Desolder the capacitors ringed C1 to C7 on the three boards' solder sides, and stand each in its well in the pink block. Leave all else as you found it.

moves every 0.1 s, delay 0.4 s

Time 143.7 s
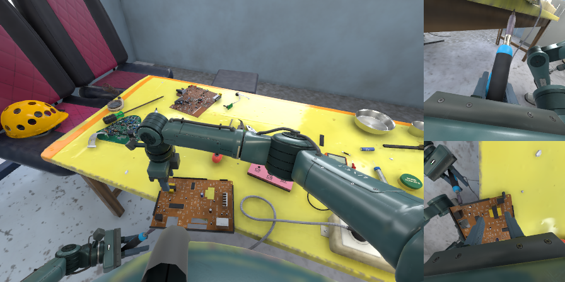C544 R467627334501600499505501600044e538570314 L446674305588534532534499406026e399600237 E490545

R501516501501500499500
R501515501
R500513500
R500510500
R500507501
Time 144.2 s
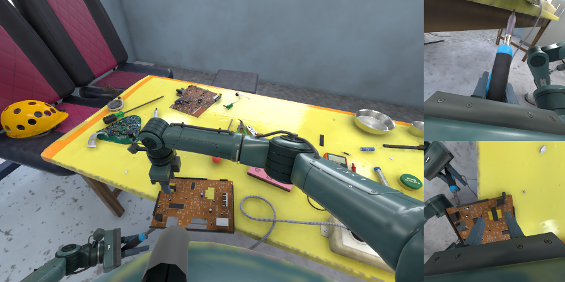C544 R467632334502600499505501600044e538573313 L446674305588534532534499406026e399600237 E490545

R500504501
R500502500
hold
R500500500500500500460
R500500500500500500460
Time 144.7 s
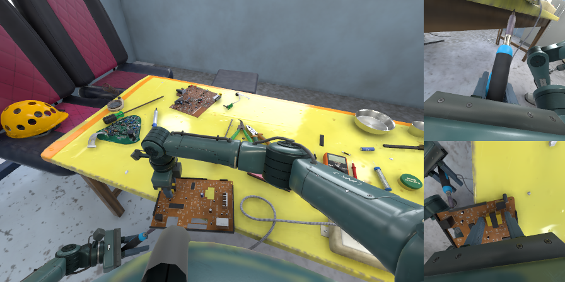C544 R467638334502600500505500600044e537574312 L446674305588534532534499406026e399600237 E490545

R500500500500500500460
hold
hold
hold
hold
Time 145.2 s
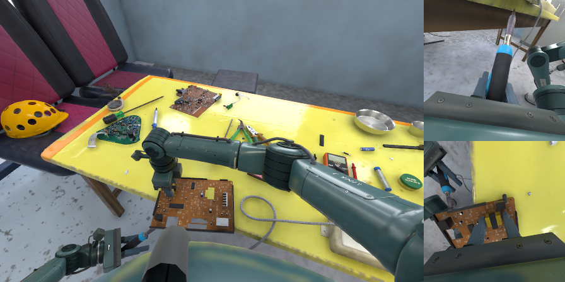C544 R467638334502600500505500600030e537575311 L446674305588534532534499406026e399600237 E490545

hold
hold
hold
hold
hold
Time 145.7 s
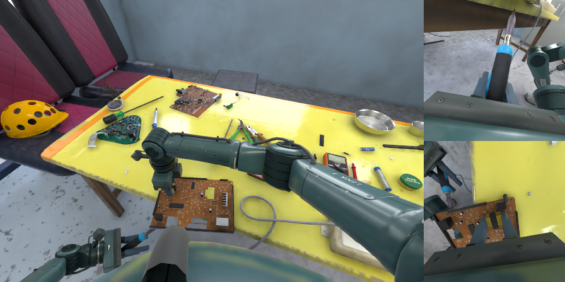C544 R467638334502600500505500600029e537575311 L446674305588534532534499406026e399600237 E490545

hold
R500495500
R500490500
R501484500500502500500
R503482500499505499500
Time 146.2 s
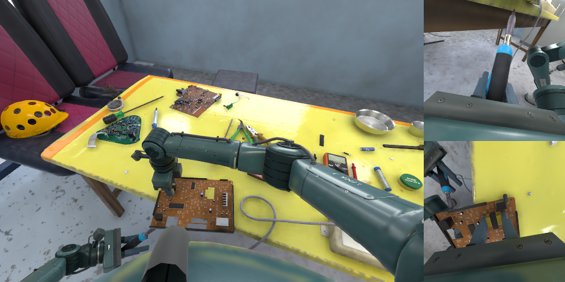C544 R467638334502600500505500600029e537575311 L446674305588534532534499406026e399600237 E490545

R505485500499510499500e504493505
R506491500499514500500
R508497500499516499500
R509499500499518499500
R509499500499518499500
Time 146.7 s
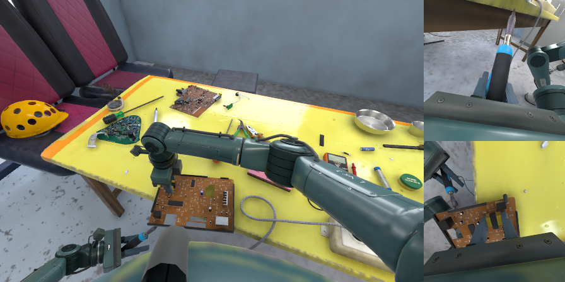C545 R467635329502600500509500600029e538575307 L445676300589534531534499406026e398602232 E490545

R509499501499518499500
R509500501499518499500
R509500500499518499500
R509499500499518499500
R509499501499518500500
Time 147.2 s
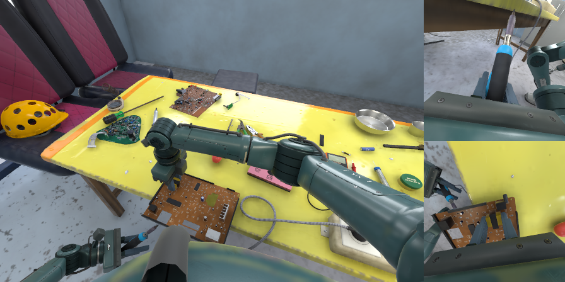C544 R472633334501600500539500592029e544576313 L447676305589534531534499406026e399602237 E490545

R509500500499517500500
R509500500499518499500
R508499500499518499500
R508499500499518500500
R509499500499518500500
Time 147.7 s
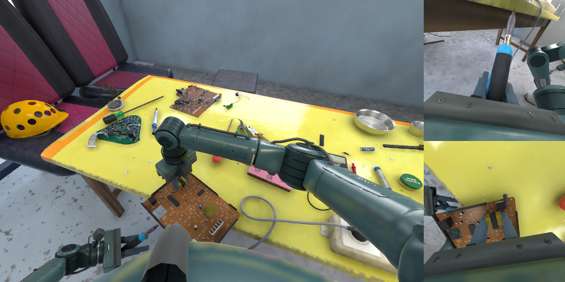C544 R477633335501600499568500573029e548579312 L447676305589534531534499406026e399602237 E490545

R509500501499518500500e509503498
R508499501499517500500e509501499
R509499500499518500500
R509499500499518500500
R508500500499518500500
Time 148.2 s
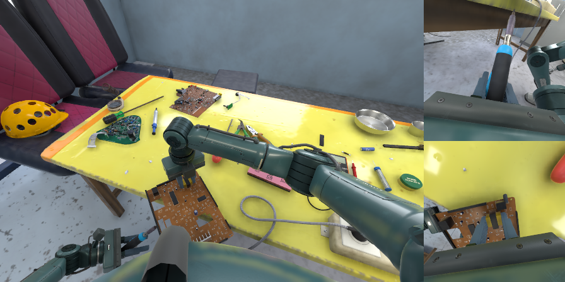C544 R482633335501600499589499545029e552582310 L447676305589534531534499406026e399602237 E490545

R508499500499518501500
R509500500499518501500
R509500501499518500500
R508499500499518500500
R508499500499517501500
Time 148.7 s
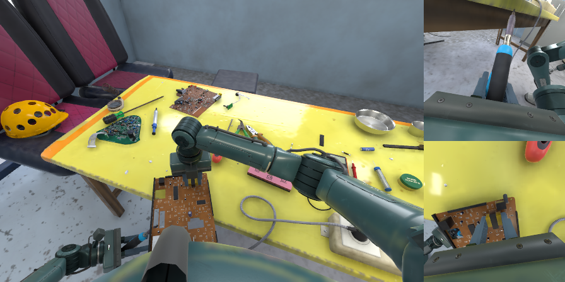C545 R485633330501600499599499512029e554584304 L445676300589534531534499406026e398602232 E490545

R509499501499517501500
R508500501499517501500
R507499500499516501500
R505499500499512500500
R504499500499507500500
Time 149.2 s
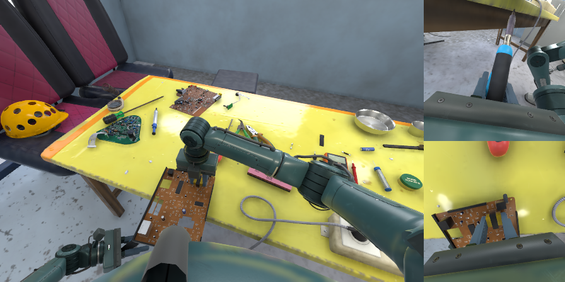C545 R490634331500600499597500474029e559588301 L445676300589534531534499406026e398602232 E490545

R501499500500503501500
R500499500
hold
R500499500499500501500
hold
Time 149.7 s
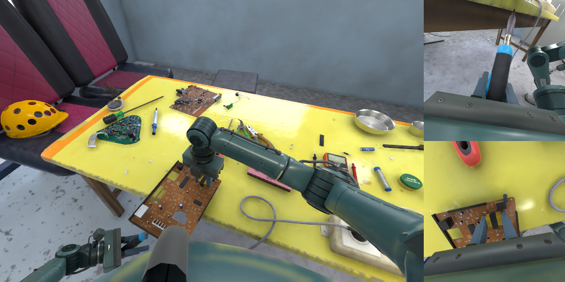C545 R493634331500600499589499454029e560589299 L445676300589534531534499406026e398602232 E490545

hold
hold
hold
hold
R500501500
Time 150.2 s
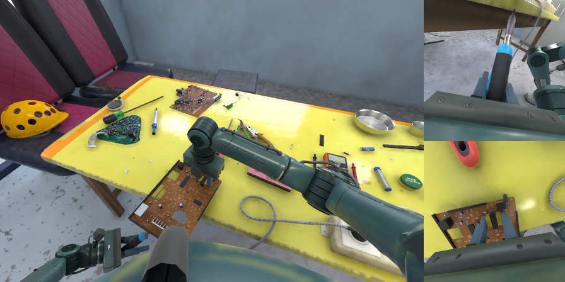C545 R493634331500600499588500453029e560589299 L445676300589534531534499406026e398602232 E490545

R500504500
R500507500
R500509500500501501500
R500508500
R500505500
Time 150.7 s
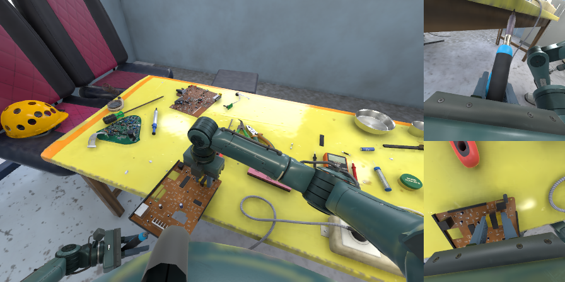C545 R493634331500600499588500453029e560590299 L445676300589534531534499406026e398602232 E490545

R500502500
hold
hold
hold
hold
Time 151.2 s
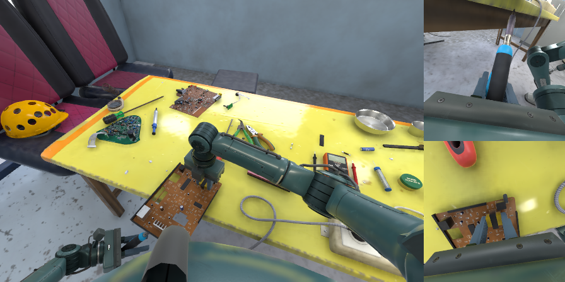C545 R494638331499600500588500452029e560591298 L445676300589534531534499406026e398602232 E490545

R499501499
R499503500
R500504500
R500503500
R500503499
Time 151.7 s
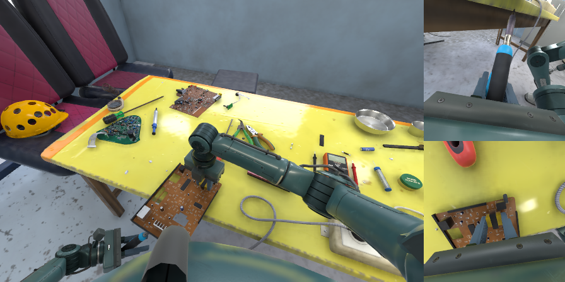C545 R494639331499600500588500452029e560591298 L445676300589534531534499406026e398602232 E490545

R500499500
hold
hold
hold
hold
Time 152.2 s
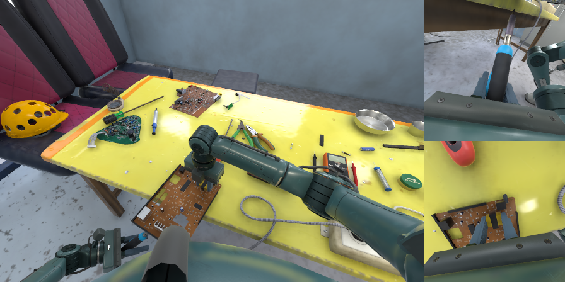C544 R494638336500600500588500452029e561589303 L446674305588534532534499406026e399600237 E490545

hold
R500500499500500500514
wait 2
R500500500
hold
R500497500 L504499501
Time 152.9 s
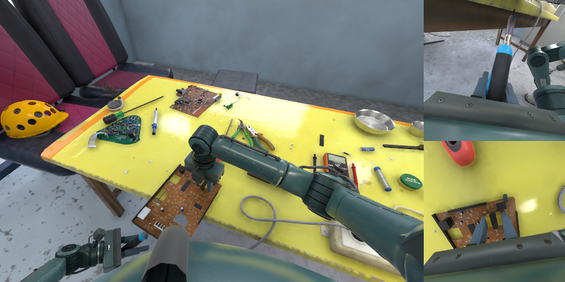C545 R493640331500600500588500452034e560591297 L445676300589534531534499406026e398602232 E490545

R500493500 L509499501
R499487499500499500500 L517499502
R498482498500498500480 L526499503
R495481494500495500500 L531498505
R492485489500491499500 L531498505
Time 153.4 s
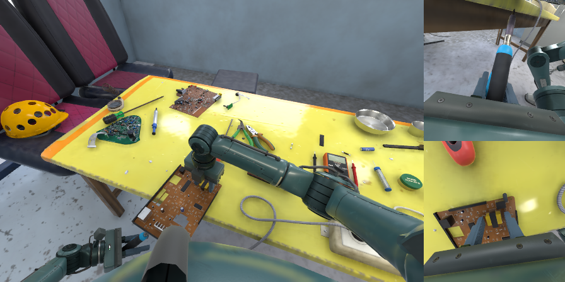C544 R494637336499600500588500452043e561589303 L448674305588534532534499406026e399600237 E490545

R489490485500486499500 L526498504
R487494482500484500500 L517499502501501500500
R485496481500483500500 L509499501
R485496481500483500500 L503499500500500500500
R485496481500482500500 Le497498502
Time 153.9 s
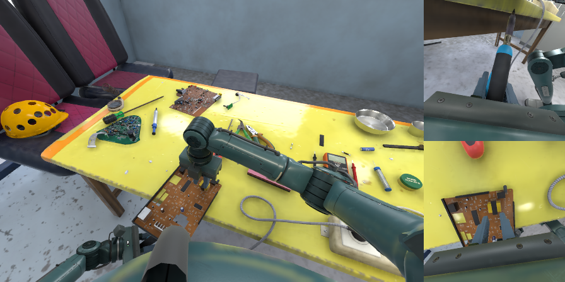C544 R491628332500600500594500465023e559587305 L463673308588534532534499406026e404603237 E490545

R486496481501482500500
R486497482501484500500
R487497483500485500500
R490497486500488500500
R493498491500492500500
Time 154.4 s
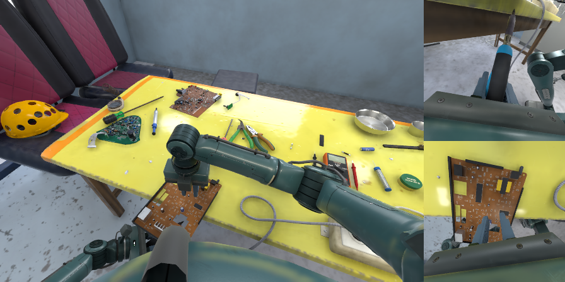C544 R484626323500600500600500494023e555587306 L465673308589534532534500406026e404603237 E490545

R496499496500496500500
hold
hold
hold
hold
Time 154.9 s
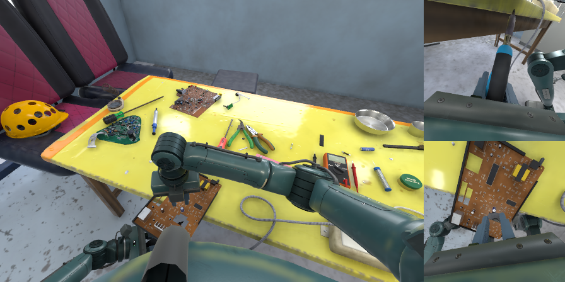C544 R478625316500600501599500516023e551586306 L465673308589534532534500406026e404603237 E490545

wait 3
L500500501
R500503500 L499498504
R500506500 L498495507
R500512500500499499500 L497493509
R500516501 L498492509
R500517501 L500492507
R500516501 L501493505
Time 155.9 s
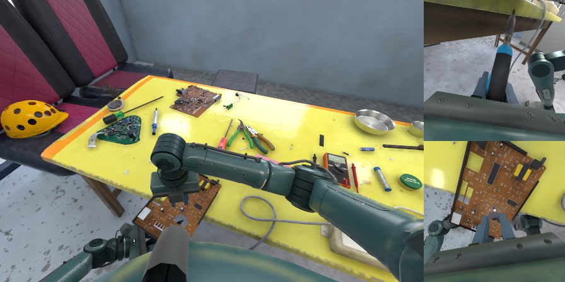C544 R478626316500600501599500516023e551586306 L465672309589534532534500406026e404603238 E490545

R500513501 L501495503
R500510500 L501497501
R500506500e500499501 L501499500
R500503500
R500501501
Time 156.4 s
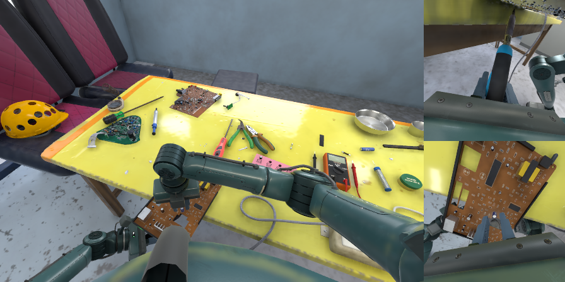C544 R478634316501600501599499517023e551588304 L464669313589534532534500406026e402602239 E490545

hold
hold
R500500500500500499476
hold
R500500500500500500500
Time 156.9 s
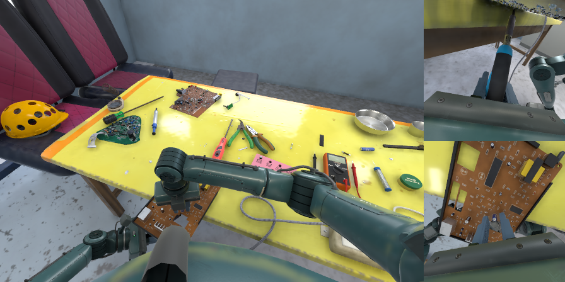C544 R478637316501600501599499517023e551588304 L465668313589534532534500406026e402601239 E490545

hold
hold
hold
hold
R500498499
R500497499
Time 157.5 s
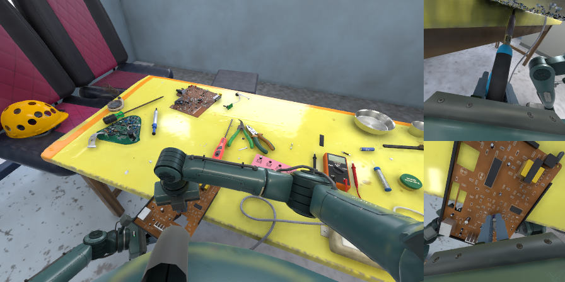C544 R478637316501600501599499517008e551588304 L465668313589534532534500406026e402601239 E490545

R500497500
hold
hold
hold
hold
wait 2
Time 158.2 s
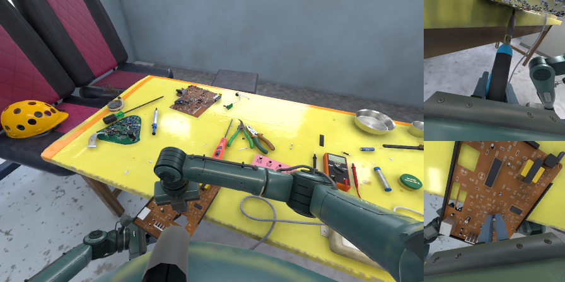C545 R477638311501600500599499516008e550590298 L464670308589534531533500406026e401604235 E490545

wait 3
L500499499
L500498499500500501500
L499498499
hold
L500499499
hold
hold
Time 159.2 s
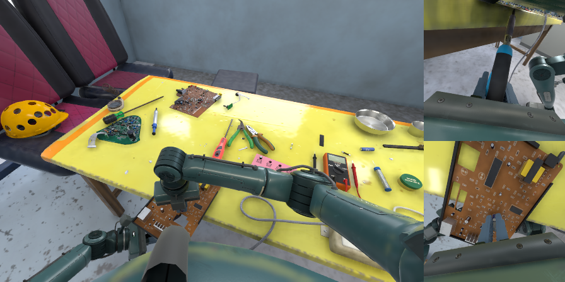C545 R477638311501600500599499516008e550590298 L464670308588535531533500406026e401603234 E490545

hold
hold
L499499500
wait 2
L500499500
hold
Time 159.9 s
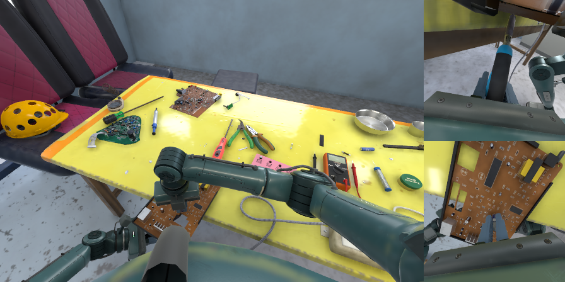C545 R477638311501600501599499516008e550590298 L464670307589535531533500406026e400603234 E490545

L500499500
L500499500
L500499500
L500499500
L500499500
L500499500
L500499500
L500498500
hold
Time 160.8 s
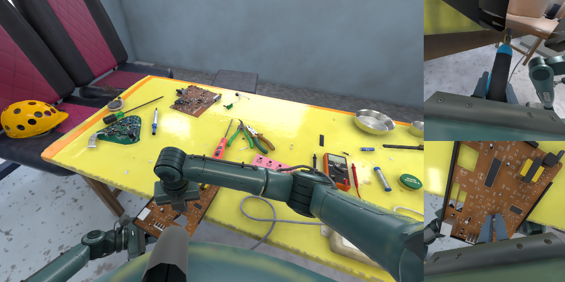C545 R477638311501600501599499516008e550590298 L464669308589535531533500406026e399603234 E490545

R500500500 L500500500
hold
hold
hold
hold
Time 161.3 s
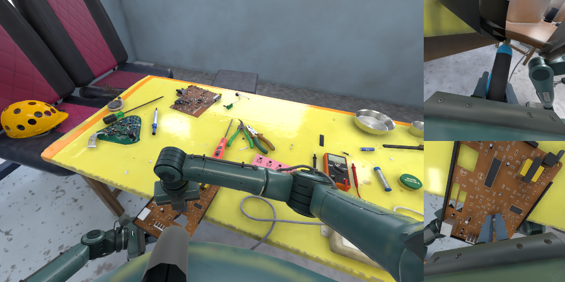C545 R477638311501600501599499516008e550590298 L464669308588535531533500406026e399603234 E490545

hold
hold
hold
hold
hold
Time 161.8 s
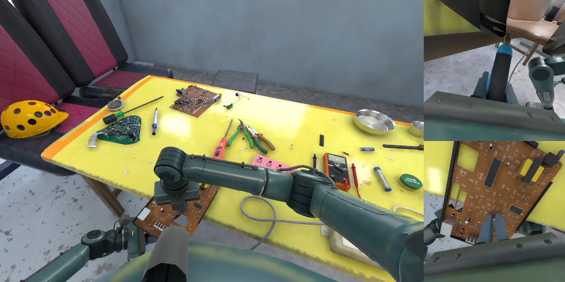C545 R477638311501600501599499516008e550590298 L464669308588535531533500406026e399603234 E490545

hold
hold
hold
hold
hold
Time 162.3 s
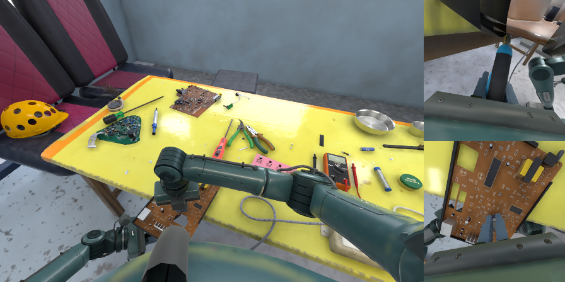C545 R477638311501600501599499516008e550590298 L464669308588535531533500406026e399603234 E490545

hold
hold
hold
hold
hold
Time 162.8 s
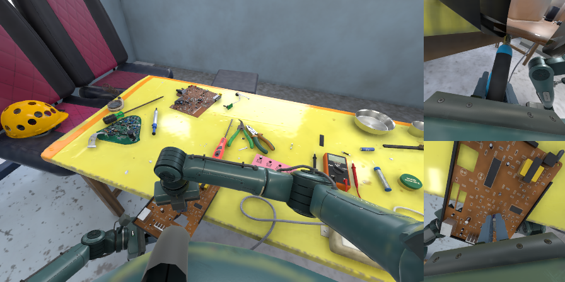C545 R477638311501600501599499516008e550590298 L464669308588535531533500406026e399603234 E490545

hold
hold
hold
hold
hold
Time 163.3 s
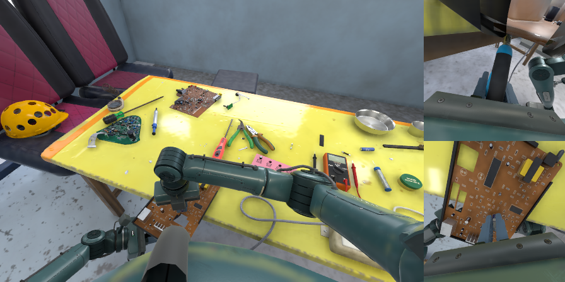C545 R477638311501600501599499516008e550590298 L464669308588535531533500406026e399603234 E490545

hold
hold
hold
hold
hold
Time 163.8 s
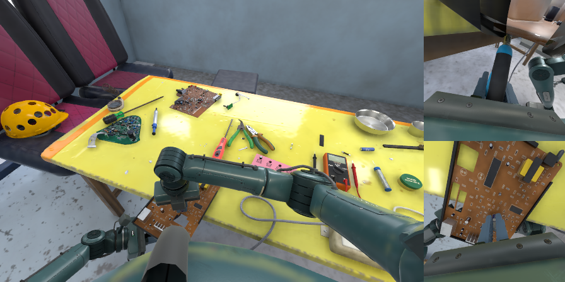C545 R477638311501600501599499516008e550590298 L464669308588535531533500406026e399603234 E490545

hold
hold
hold
hold
hold
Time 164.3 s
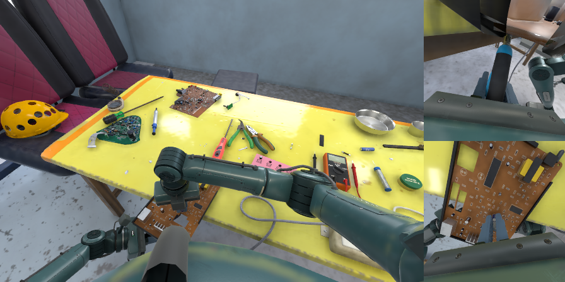C545 R477638311501600501599499516008e550590298 L464669308588535531533500406026e399603234 E490545

hold
hold
hold
hold
hold
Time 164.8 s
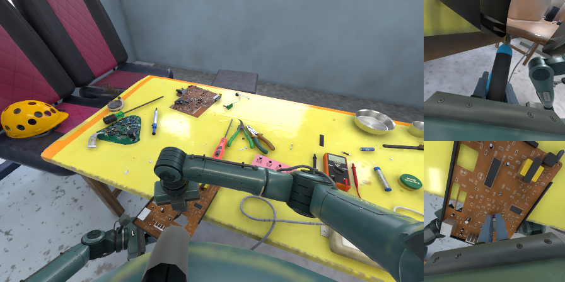C545 R477638311501600501599499516008e550590298 L464669308588535531533500406026e399603234 E490545

hold
hold
hold
hold
hold
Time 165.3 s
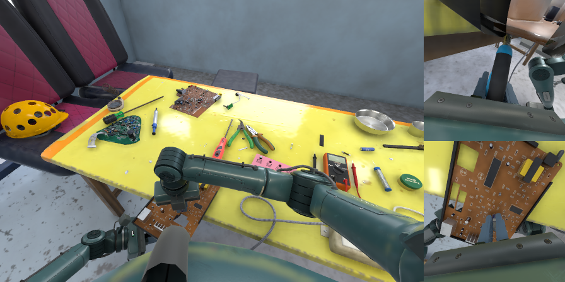C545 R477638311501600501599499516008e550590298 L464669308588535531533500406026e399603234 E490545

hold
hold
hold
hold
hold
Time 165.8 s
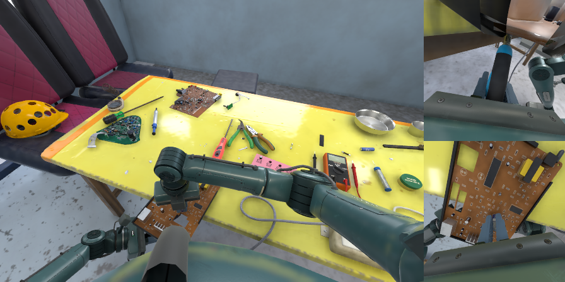C545 R477638311501600501599499516008e550590298 L464669308588535531533500406026e399603234 E490545

hold
hold
hold
hold
hold
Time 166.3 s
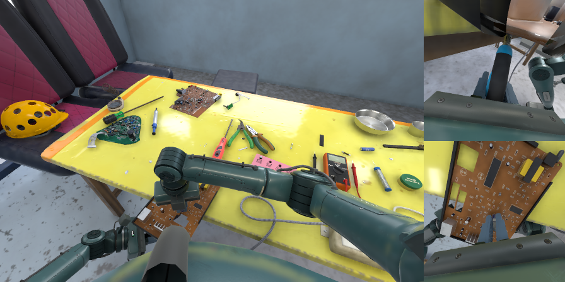C545 R477638311501600501599499516008e550590298 L464669308588535531533500406026e399603234 E490545

hold
hold
hold
hold
hold
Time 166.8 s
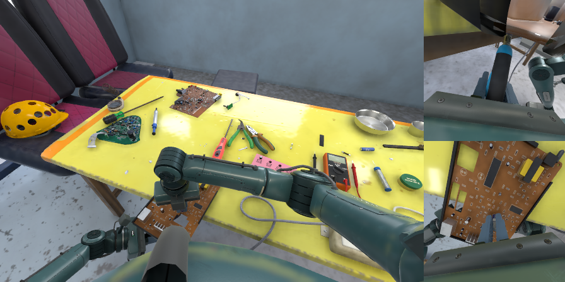C545 R477638311501600501599499516008e550590298 L464669308588535531533500406026e399603234 E490545

hold
hold
hold
hold
hold
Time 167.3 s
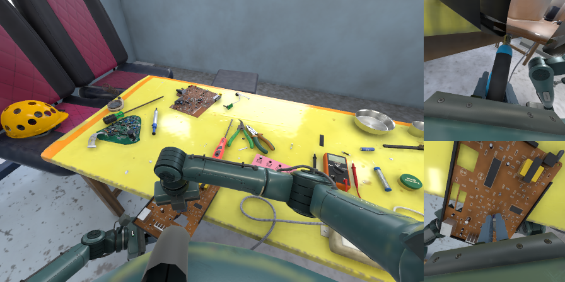C545 R477638311501600501599499516008e550590298 L464669308588535531533500406026e399603234 E490545

hold
hold
hold
hold
hold
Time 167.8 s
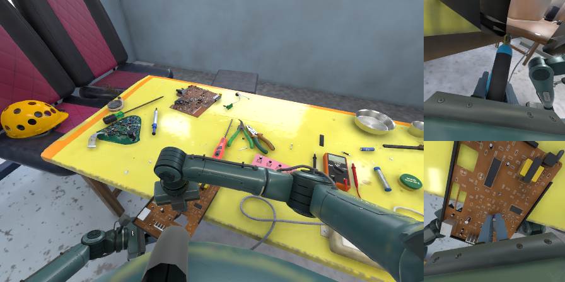C545 R477638311501600501599499516008e550590298 L464669308588535531533500406026e399603234 E490545

hold
hold
hold
hold
hold
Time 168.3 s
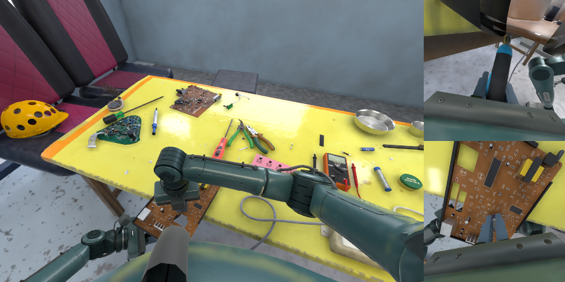C545 R477638311501600501599499516008e550590298 L464669308588535531533500406026e399603234 E490545

hold
hold
hold
hold
hold
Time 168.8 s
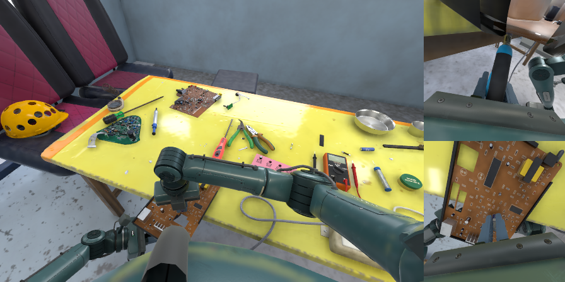C545 R477638311501600501599499516008e550590298 L464669308588535531533500406026e399603234 E490545

hold
hold
hold
hold
hold
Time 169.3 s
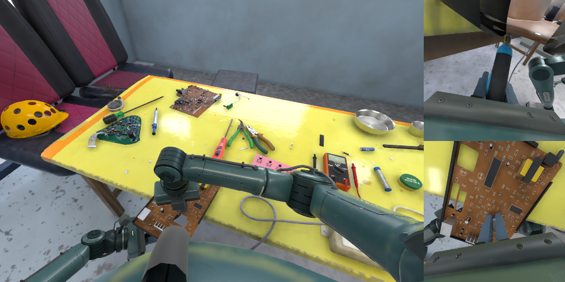C545 R477638311501600501599499516008e550590298 L464669308588535531533500406026e399603234 E490545

hold
hold
hold
hold
hold
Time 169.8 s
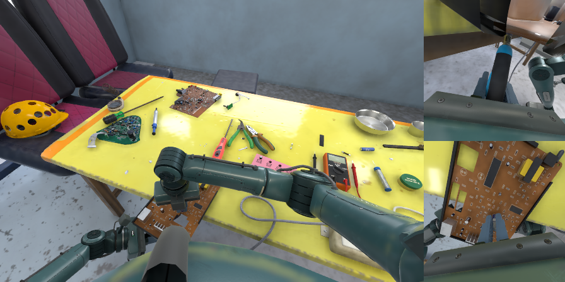C545 R477638311501600501599499516008e550590298 L464669308588535531533500406026e399603234 E490545

hold
hold
hold
hold
hold
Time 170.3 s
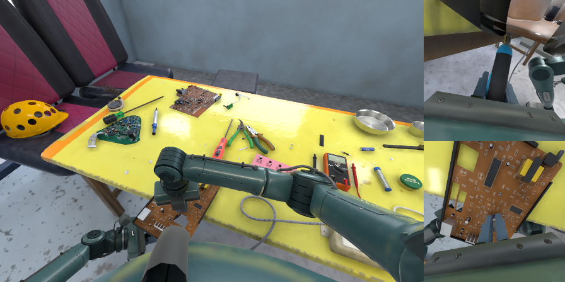C545 R477638311501600501599499516008e550590298 L464669308588535531533500406026e399603234 E490545

hold
hold
hold
hold
hold
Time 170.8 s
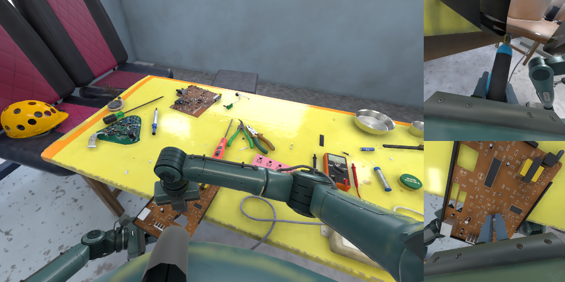C545 R477638311501600501599499516008e550590298 L464669308588535531533500406026e399603234 E490545

hold
hold
hold
hold
hold
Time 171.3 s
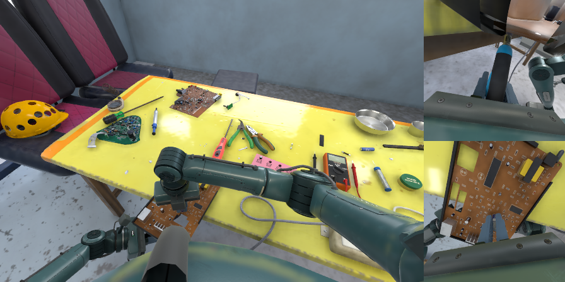C545 R477638311501600501599499516008e550590298 L464669308588535531533500406026e399603234 E490545

hold
hold
hold
hold
hold
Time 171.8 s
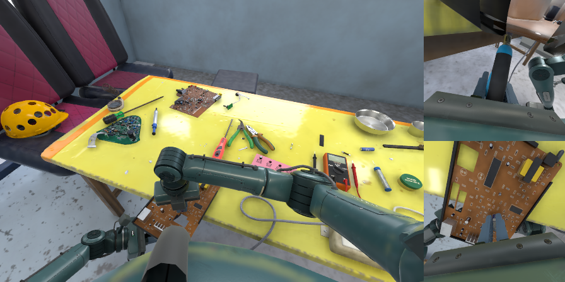C545 R477638311501600501599499516008e550590298 L464669308588535531533500406026e399603234 E490545

hold
hold
hold
hold
hold
